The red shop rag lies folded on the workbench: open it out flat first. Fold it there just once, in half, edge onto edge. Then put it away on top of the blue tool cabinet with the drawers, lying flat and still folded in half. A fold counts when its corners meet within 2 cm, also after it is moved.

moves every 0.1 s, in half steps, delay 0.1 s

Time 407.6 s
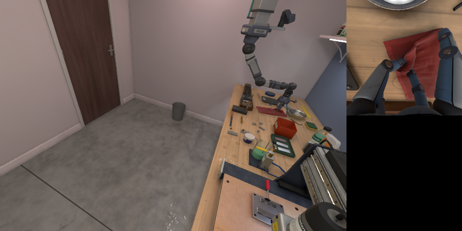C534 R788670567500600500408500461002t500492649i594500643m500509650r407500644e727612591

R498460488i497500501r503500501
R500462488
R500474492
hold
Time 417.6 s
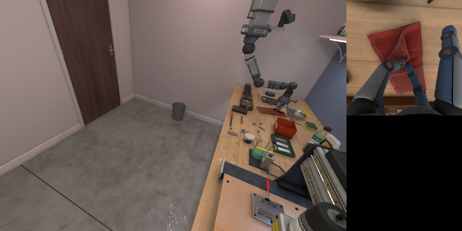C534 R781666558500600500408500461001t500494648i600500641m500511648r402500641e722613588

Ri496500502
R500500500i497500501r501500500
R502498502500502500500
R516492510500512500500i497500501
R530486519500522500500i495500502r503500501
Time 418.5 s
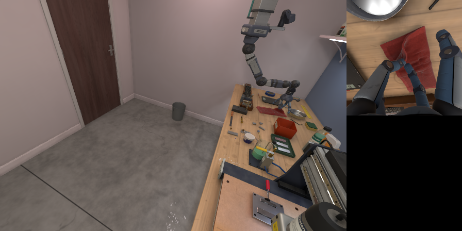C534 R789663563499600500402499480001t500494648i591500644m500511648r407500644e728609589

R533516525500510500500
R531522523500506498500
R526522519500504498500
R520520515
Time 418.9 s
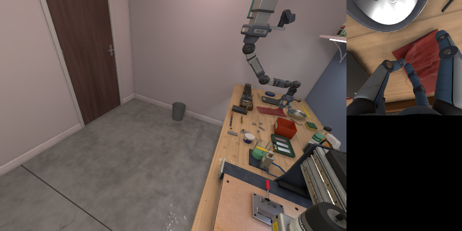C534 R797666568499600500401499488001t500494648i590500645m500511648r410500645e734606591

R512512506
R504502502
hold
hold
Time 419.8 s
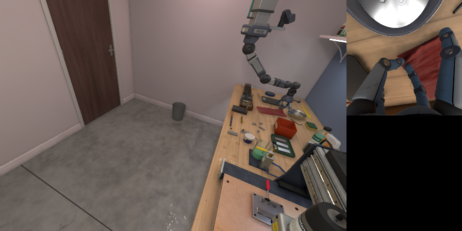C534 R799669570500600500401500489011t500486647i599500640m500513646r401500640e736604591

Rt500487499r489500491
Ri506500496m500507500
Ri504500497r498500498
Rr496500496
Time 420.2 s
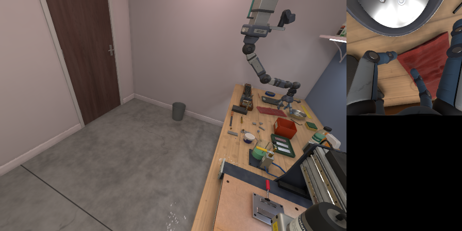C534 R799669570500600500401500489049t500467647i613500630m500533647r388500632e736604591

Rr496500496
R500498500r497500498
R500490500
R498480500500498500500
R490474500500490500500
R478474497500482500500
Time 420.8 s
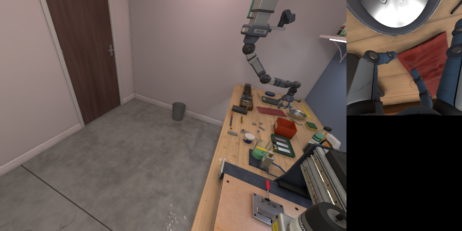C534 R799666570500600500401500488050t500467647i614500629m500533646r386500630e736604592

R460478495500468500500
R448484493500458502500
R448488493500458502500
R460488495500466500500
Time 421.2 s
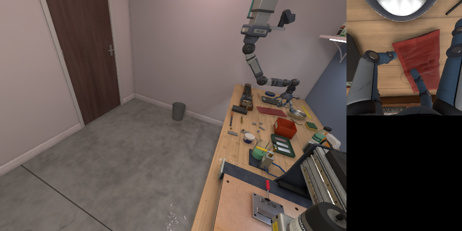C534 R791661569500600500406500466050t500467647i614500629m500533646r386500629e729610592

R478494497500480502500
R494498498
hold
hold
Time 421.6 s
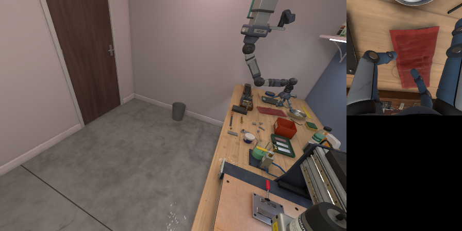C534 R786660568500600500413499450050t500467647i614500629m500533646r386500629e725613592

R484502498500474498500
R468504497498446496500
R460506497496436494500
R462504495494436492500
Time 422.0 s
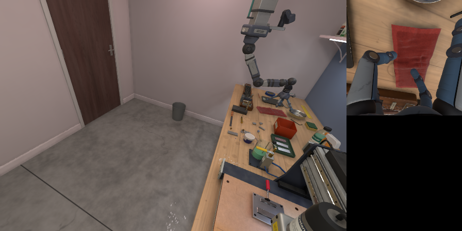C534 R782660568501600499425500434050t500467647i614500629m500533646r386500629e722615593

R462504495494438494500
R462506495494438496500
R464506497492436498500
R464506497492436500500
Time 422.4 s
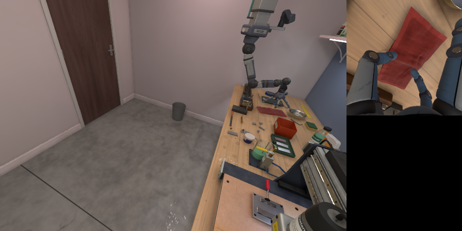C534 R774661567507600497465500406050t500467647i614500629m500533646r386500629e712621595

R466506497492438500500
R466506497492438500500
R464506499492436504500
R466506499494436504500
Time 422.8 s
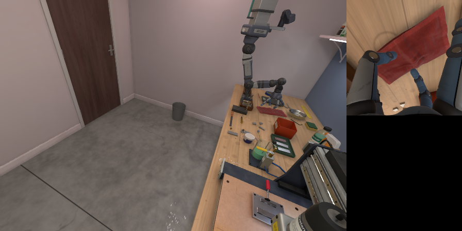C534 R766662566510599495513494401050t500467647i614500629m500533646r386500629e704624598

R468508499494436504500
R468508499492438504500
R468508499492438504500
R466508499494436506500
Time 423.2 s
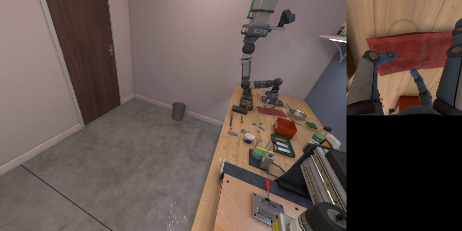C534 R759664566510599494558489419050t500467647i614500629m500533646r386500629e698626600

R466508499494436506500
R468506499494438504500
R468506501494438506500
R470508499494442506500
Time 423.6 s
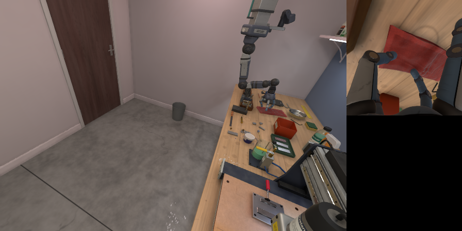C534 R751665566510599494589489456050t500467647i614500629m500533646r386500629e692627602

R482506500498464504500
R494502500500488502500
hold
hold
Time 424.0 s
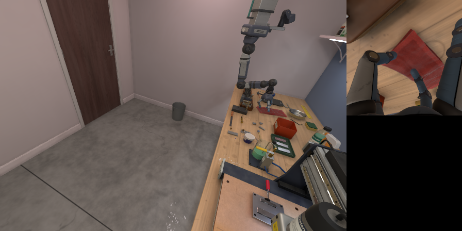C534 R747666566509599495598491484050t500467647i614500629m500533646r386500629e689628604

R502516498502500504500
R504532496506500508500
R506536494508500512500
R504532494508500512500
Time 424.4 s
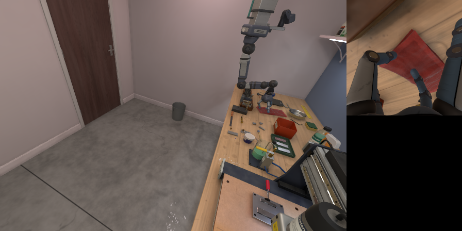C534 R747670566505600497598494484050t500467647i614500629m500533646r386500629e691628603

R504518496
R500506500
Rm499501501
hold
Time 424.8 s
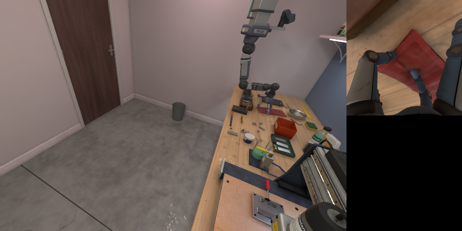C534 R748674565500600500599500483049t500467646i614500629m501532646r386500629e694627601

Rt500501500m499500501
Rt500504500m499496500
hold
Rt500504500m499495500
Rt500504500m500496500
Rt500504500m500496500
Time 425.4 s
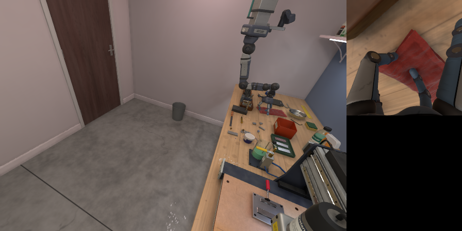C534 R748674565500600500599500484042t500471646i614500629m500529646r386500629e694627601

Rt500504500m500496500
Rt500504500m500496500
Rt500504500m500496500
Rt500504500m500496500
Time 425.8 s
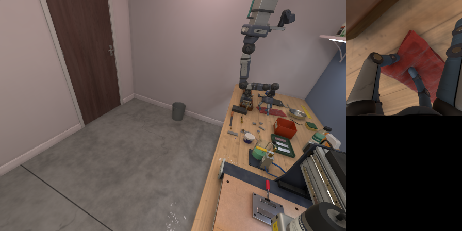C534 R748674565500600500599500483034t500476646i614500629m500525646r386500629e694627601

Rt500504500m500496500
Rt500504500m500496500
Rt500504500m500496500
Rt500504500m500496500
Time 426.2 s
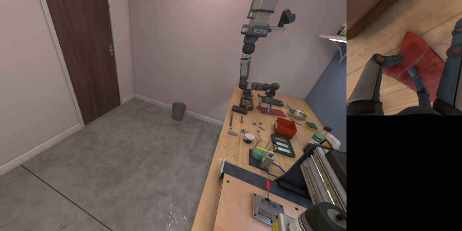C534 R748674565500600500599500483025t500480646i614500629m500522646r386500629e694627601

Rt500504500m500496500
Rt500504500m500496500
Rt500504500m500495500
Rt500504500m500495500
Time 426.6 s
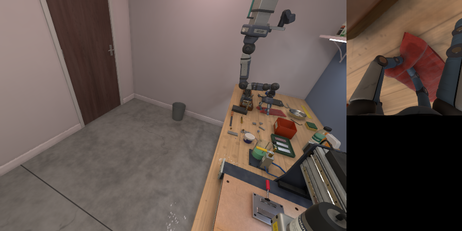C534 R748674565500600500599500483017t500485646i614500629m500518646r386500629e694627601

Rt500504500m500495500
Rt500505500m500494500
Rt500505500m500499499
Rt500502500m500497499
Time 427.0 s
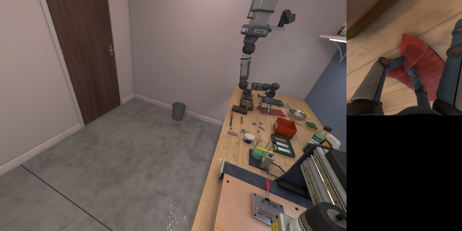C534 R748674565500600500599500483011t500489647i614500629m500516648r386500629e694627601

Rt500505497i499500501m500490496r501500501
Rt500508495i495500504m500484493r506500505
Rt500511494i494500505m500481491
Ri494500505m500483491r506500505
Ri494500505r506500505
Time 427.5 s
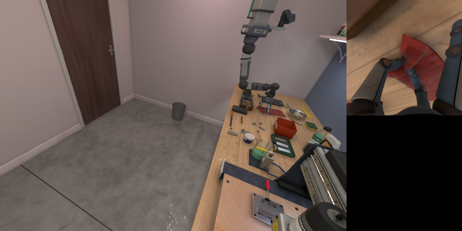C534 R748674565500600500599500483008t500490647i611500633m500514647r390500633e694627601

Ri494500505r507500505
Ri493500505r507500505
Ri495500503r507500504
Rr507500504
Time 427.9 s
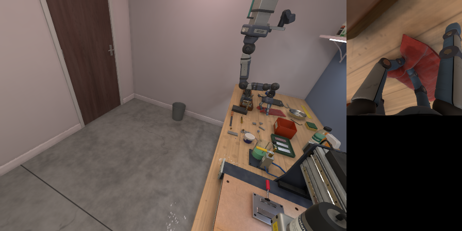C534 R748674565500600500599500483007t500491647i604500638m500514647r397500638e694627601

Ri497500502r506500503
Ri495500503r506500503
R500500502t500512494m500481490r505500503
R506476500494500492500t500513493i497500501m500479489r505500502
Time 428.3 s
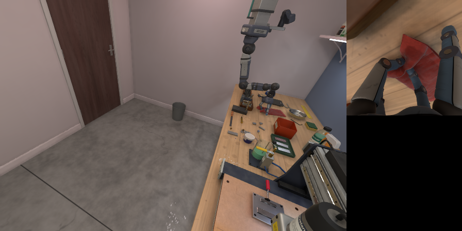C534 R748674565500600500599500483007t500491647i599500641m500514647r405500643e694627601

R514450498488500482500t500513492i498500501m500479488
R518442498488500482500i497500501
R516448498490500486500i496500502r501500500
R510470498494500492500
